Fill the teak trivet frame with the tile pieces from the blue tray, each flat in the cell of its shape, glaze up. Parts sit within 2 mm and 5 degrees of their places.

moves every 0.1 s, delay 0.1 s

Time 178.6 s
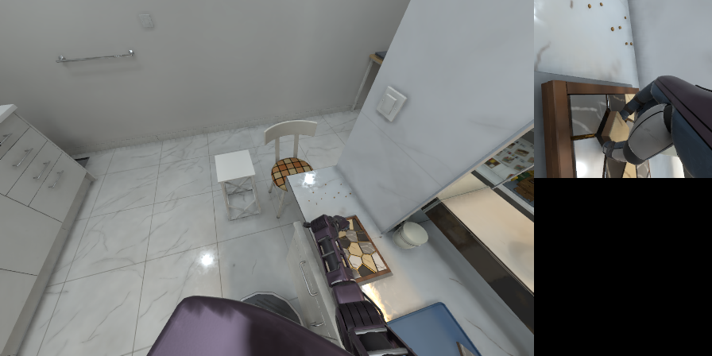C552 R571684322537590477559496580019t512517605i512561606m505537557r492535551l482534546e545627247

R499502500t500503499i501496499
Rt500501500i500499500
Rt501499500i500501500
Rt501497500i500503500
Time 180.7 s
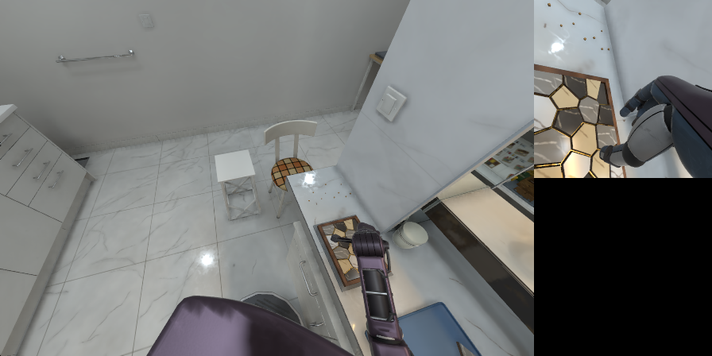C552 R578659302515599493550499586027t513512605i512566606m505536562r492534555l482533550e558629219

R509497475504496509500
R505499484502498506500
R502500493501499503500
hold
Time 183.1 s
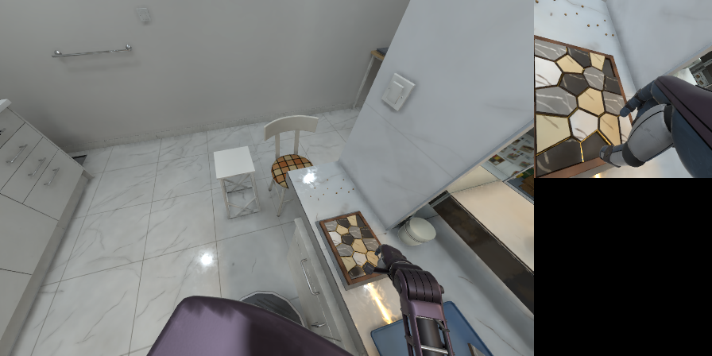C552 R584657287499600500549501587027t513512605i513566606m505536562r492534555l482533550e565624200

R528507457503520503500t500505500i501495500m500500499
R533508450503524503500t499500500i500501500m500500501
R535509447503526503500t500499500
R535509447503526502500
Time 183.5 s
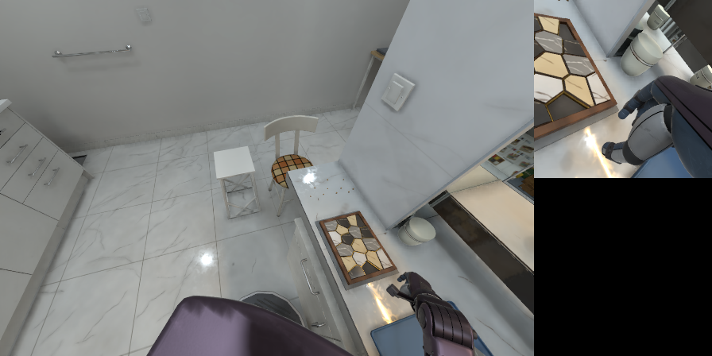C552 R595660270495600505571500571021t513516605i513562605m505536562r492534555l482533550e559621187

R535509447504526502500
R535509447504526501500
R535509446504526501500
R534509447504525501500
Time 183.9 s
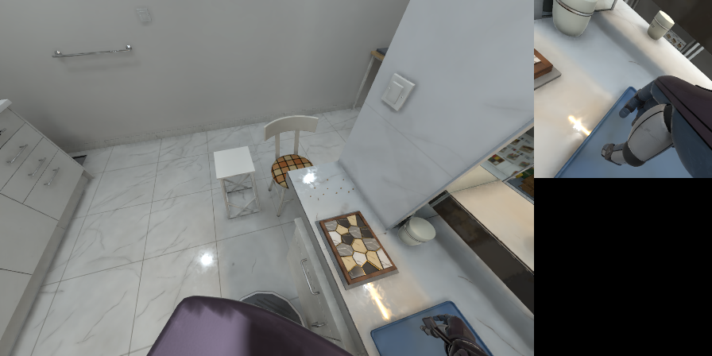C552 R612664245495599514593500536023t513514604i513564605m505536563r492534555l482533550e551618178

R534509447504526501500
R534509447504526500500
R534508448504526499500
R534507447504526499500
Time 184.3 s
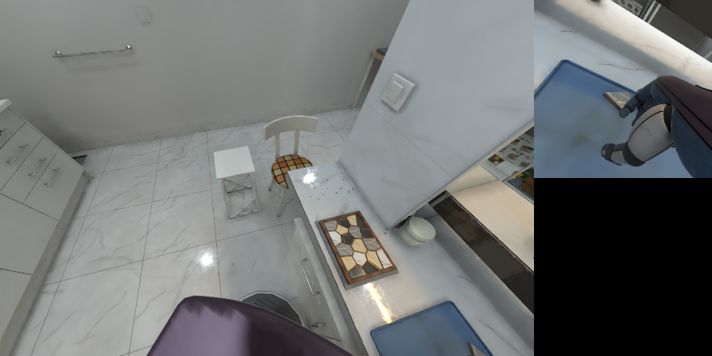C552 R626667223500598521600500501023t513514604i513564605m505536563r492534555l482533550e547617176

R534505448504526498500
R534502448504526498500
R534501449504526498500
R535501448504526497500
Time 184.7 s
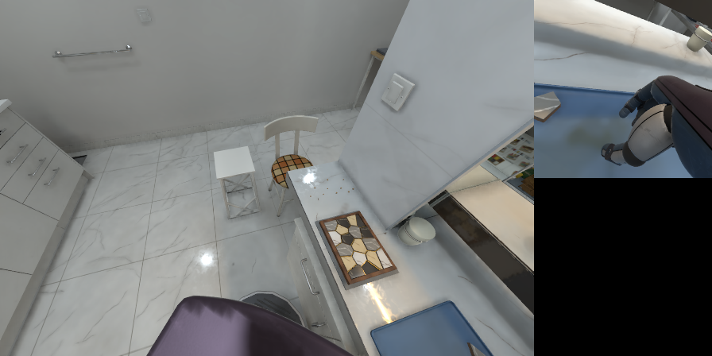C552 R641669201511596526593499465023t513514604i513564605m505536563r492534555l482533550e549618178

R534504449503526497500e525500511
R533507451503525497500
R529512457502522497500
R524515466502519497500
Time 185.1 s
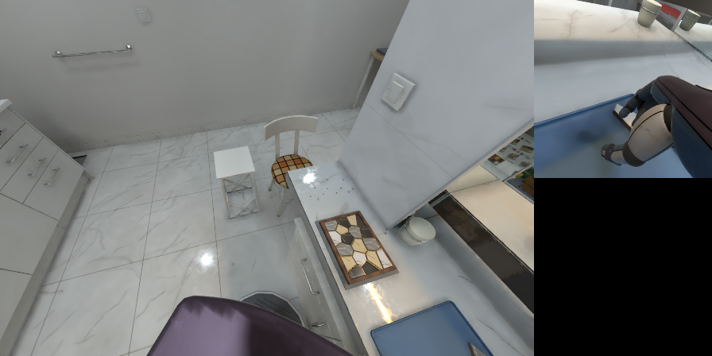C552 R655671179524594526575499434023t513514604i513564605m505536563r492534555l482533550e558618182

R516513478501513498500
R509510487500508499500
R504505495
hold
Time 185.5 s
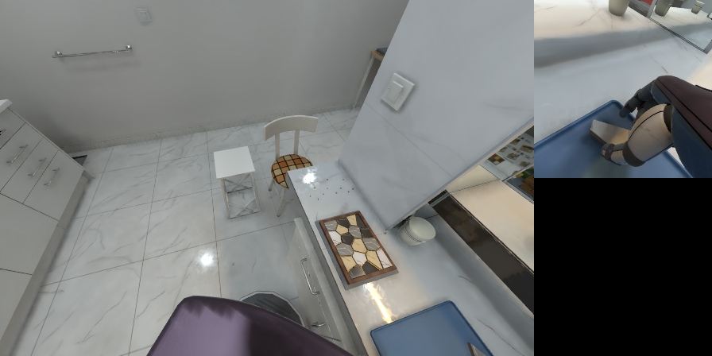C552 R661676170530593523564499423023t513514604i513564605m505536563r492534555l482533550e568616187

R499500502
hold
hold
hold
hold
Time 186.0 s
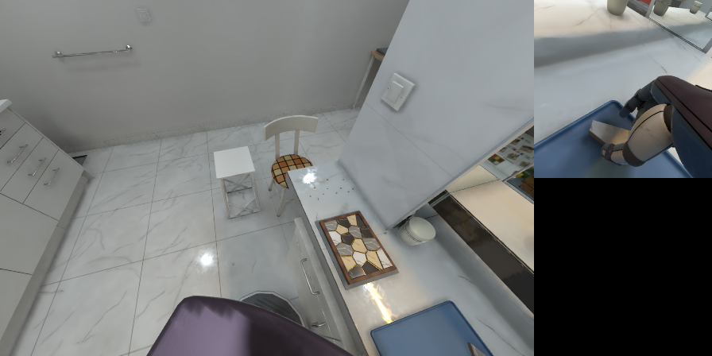C552 R662676170530593523563498423023t513514604i513564605m505536563r492534555l482533550e569616187

R500499502
hold
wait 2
R499504501500501499500
R499509501
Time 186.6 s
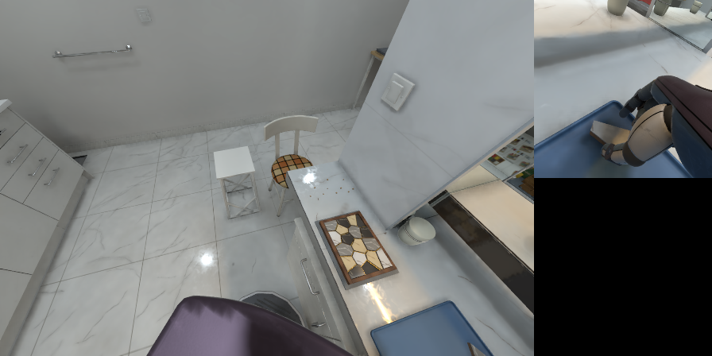C552 R662676170530593523563498423023t513514604i513564605m505536563r492534555l482533550e569616188

R499510501
R500508501t500505500i500496500
R500505501
R499503501t500505500
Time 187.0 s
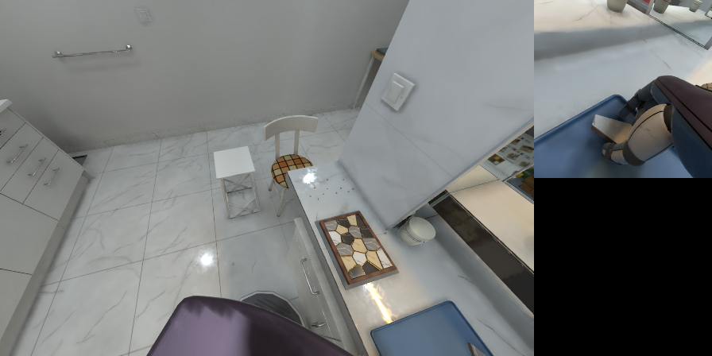C552 R662680170531592522563498422023t513515604i513564605m505536563r492534555l482533550e571616189

Rt500504500i500496500
Rt500504500
Rt500504500i500496500
Rt500504500i500496500
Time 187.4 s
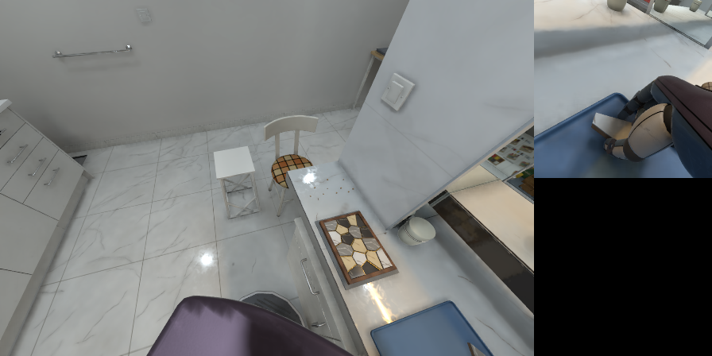C552 R662681170531593522563498422014t513521605i513558605m505536563r492534555l482533550e571616190

Rt500501500i499500500
Rt500505499i500496499m500500498r500500499l501500499
Rt501507498i501493498m500500497r500500497l501500498
Rt500509498i501492498
R499494501t500508498m500500497l501500498
R499487502m500500497r500500498l500500498
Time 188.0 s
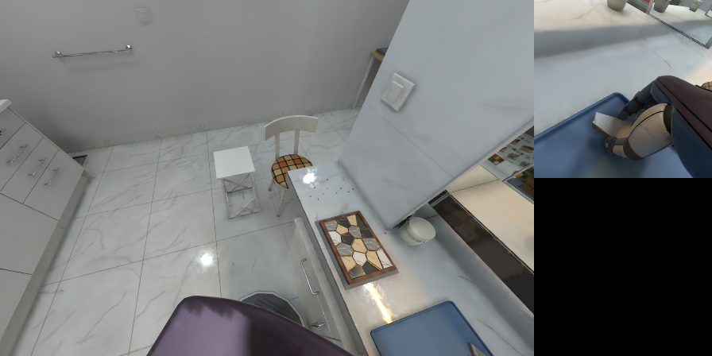C552 R662681170531593522563498422012t513522604i513557605m505537560r492534553l482533548e571616190

R496478509500498500500r500500498
R492473519500497500500m500500497r500500498l500500498
R486476530500495500500
R483482540500493500500m500500497r500501498l500501498
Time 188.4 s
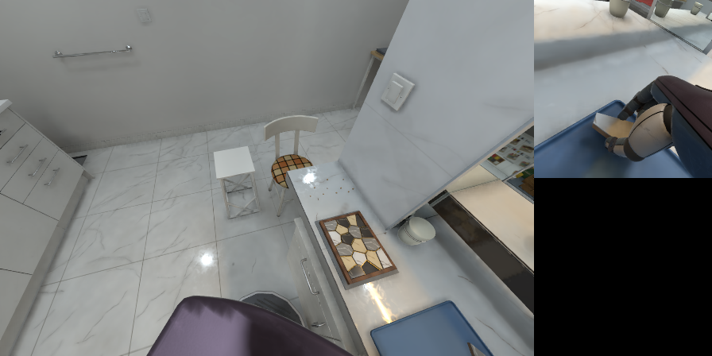C552 R661673174530593523564498423012t512523604i513557605m505537557r492534551l482533546e566618188

R479490550500491500500
R476496558500490500500e476513511
R474500562500490500500e478512514
R474500563500490500500m500501500r499501499l500501499
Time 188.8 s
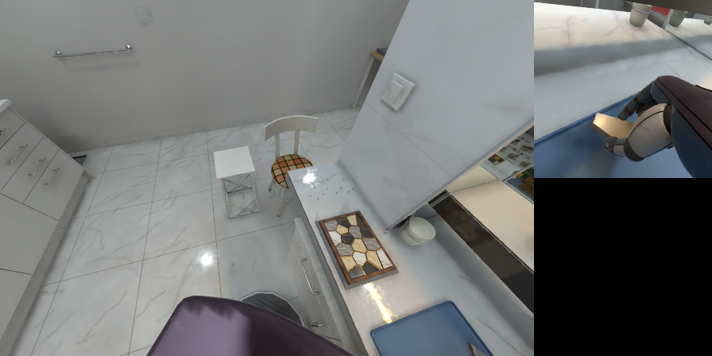C552 R653668192528593526572498431012t512523604i513557605m505537554r492534549l482534544e555623190

R474500562500490500500
R474500562500489500500
R475500562501489500500e492503505
R475500561501489501500e500498494
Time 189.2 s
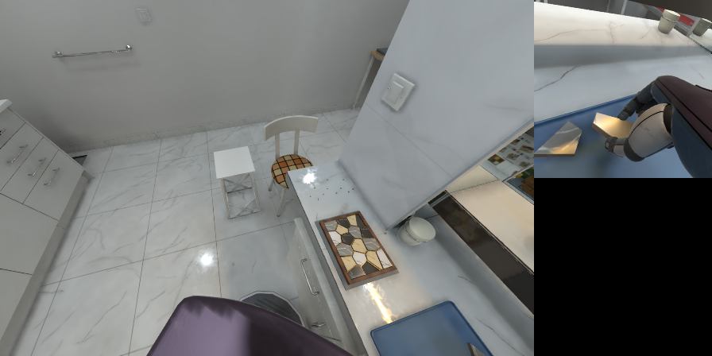C552 R643668214524593528580497440012t512523604i513557605m505537554r491535548l482535544e547628198

R474500560500489501500e505498494
R474500560500490500500e504501505
R474500561500490500500e506502510
R474500562501490500500e505504517
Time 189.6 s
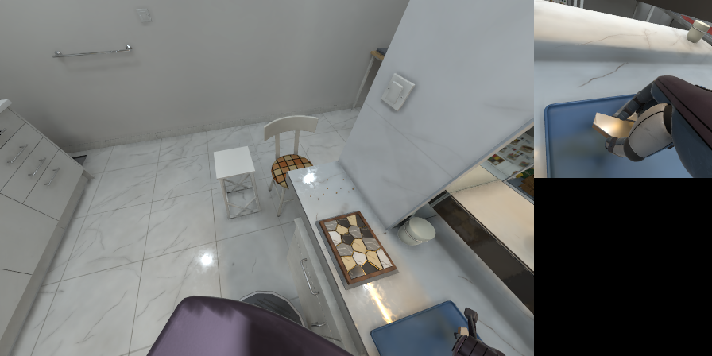C552 R633668239519593532588497453012t512523604i513557605m505537554r491535548l482535544e547628198

R474500561501489501500e505505521
R474500561501489501500e508503523
R474500560500490500500e508503525
R474500560500490500500e506503529
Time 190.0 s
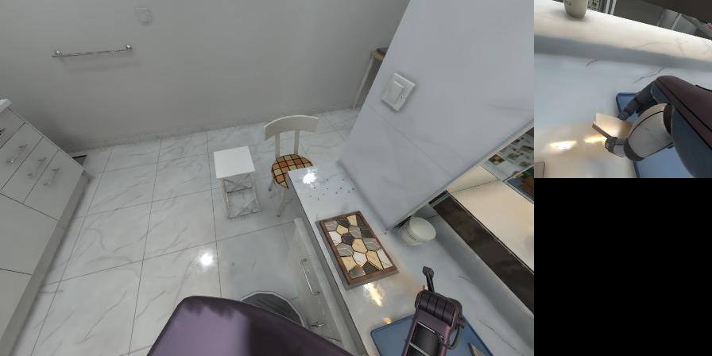C552 R621668267514593535595498468012t512523604i513557605m505537554r491535548l482535544e549630207

R474499561500489500500e510501530
R474499560500489500500e509499532
R475499560500490500500e504499537
R474500560501490501500e499498541
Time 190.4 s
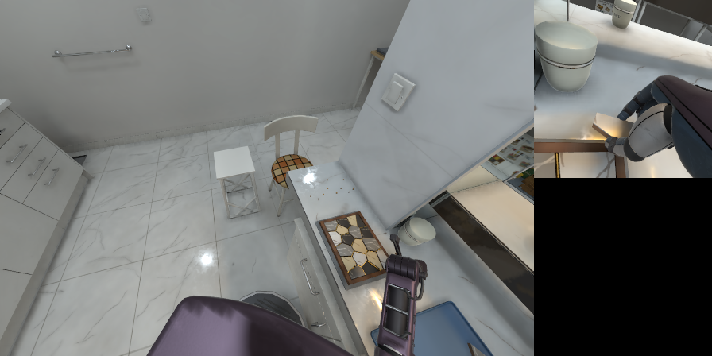C552 R610669292509593536598497482012t512523604i513557605m505538554r491535548l482535544e552631219

R474501560501490501500e498496542
R474503559500490500500e503492541
R477506551500491500500e511490534
R482507541501492500500e514489527
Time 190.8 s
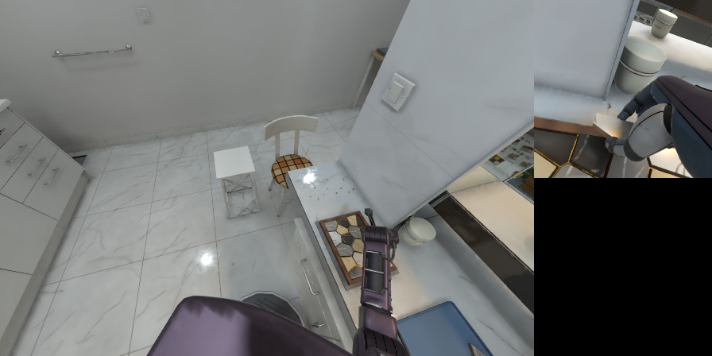C552 R600669317504593537600498496012t512523604i513557605m505538554r491535548l482535544e552629237

R488507527501495500500e510491519
R493505516500497500500e507493512
R496502507e504497506
Re502499501
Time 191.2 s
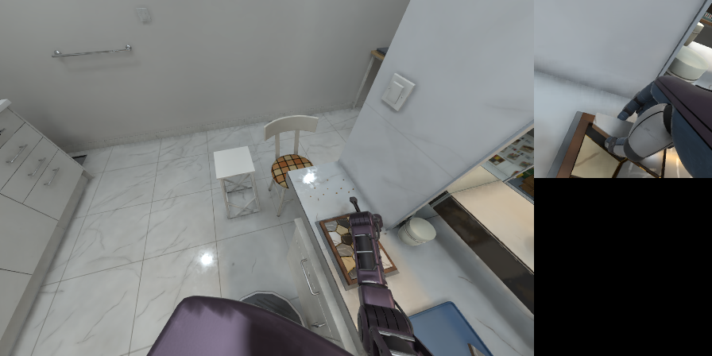C552 R595672329501593538600498503012t512523604i513557605m505538554r491535548l482535543e556625246

hold
hold
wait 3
R498500499
R498500498
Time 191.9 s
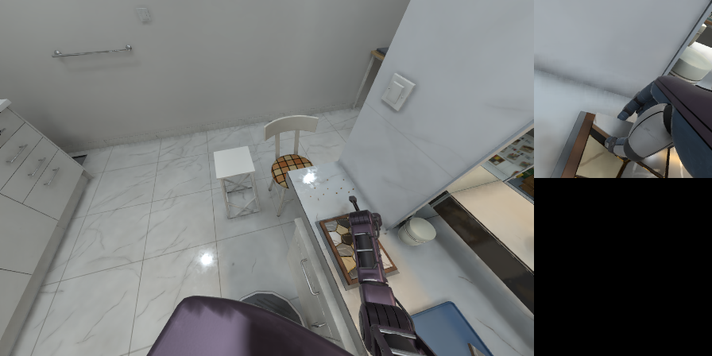C552 R594672330500593537600498504012t512523604i513557605m505538554r491535548l482535543e557625246

hold
hold
hold
R498501501
R498503501
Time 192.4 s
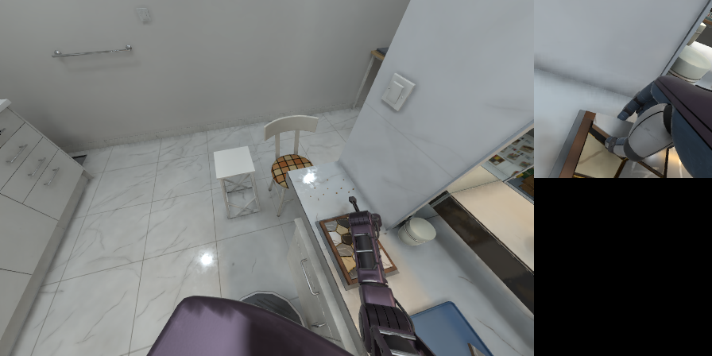C552 R594673330500593537600498504012t512523604i513557605m505538554r491535548l482535543e557625246

R498504501500501500500
R499503500
R499502500
R499502500t501505499i501495499
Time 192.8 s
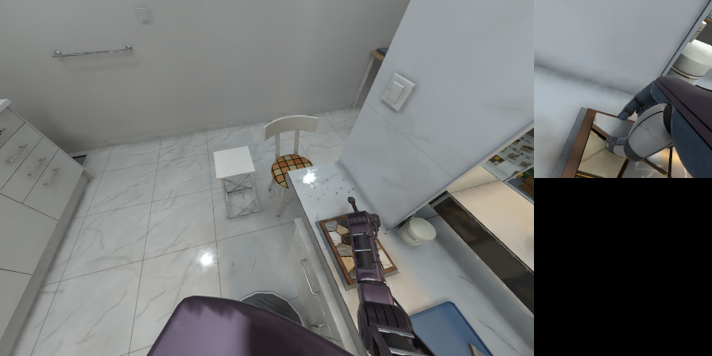C552 R594674330501593537600498503012t512523604i513557605m505538554r491535548l482535543e556625247

R499501500t500502500i500498500
Rt500499500i500501500
Rt500496500i500503500
Ri500503500
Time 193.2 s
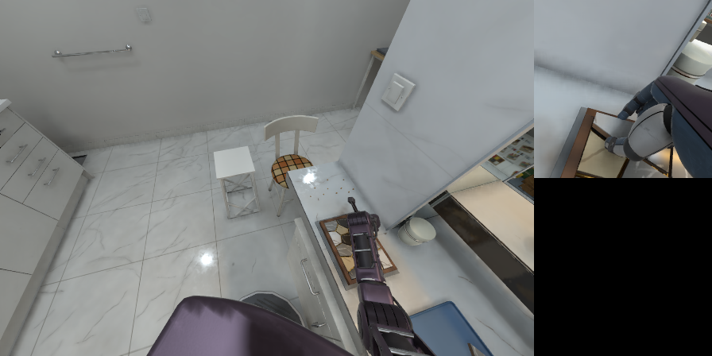C552 R594675331501593537600498503013t513523604i513559605m505538554r491535548l482535543e556625247

hold
Rt499497500i500500499
Rt499497500i500499500
Rt499496500
hold
R499499500
